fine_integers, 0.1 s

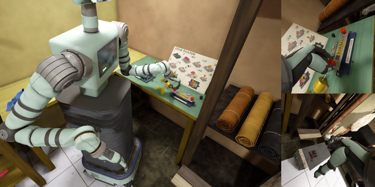R 241 -321 65, 0 0 -100, 100 0 0, 81, tips 13 -10 103, 18 89 104, 3 90 105. L 414 307 65, 2 3 -100, -89 -46 -4, 14, tips 13 -27 103, 20 -53 105, 5 -53 105. Base. Camera 439 -581 725, -23 73 -64, 95 30 0
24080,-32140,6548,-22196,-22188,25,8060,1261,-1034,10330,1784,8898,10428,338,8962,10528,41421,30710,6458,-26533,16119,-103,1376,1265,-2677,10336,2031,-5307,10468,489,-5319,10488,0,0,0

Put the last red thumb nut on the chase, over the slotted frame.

24124,-32110,6542,-22201,-22191,43,8060,1258,-1031,10331,1784,8896,10429,337,8961,10529,41452,30722,5943,-26433,16295,-95,41,1462,-4421,9721,1867,-4471,10206,470,-4377,10092,-2,4,3
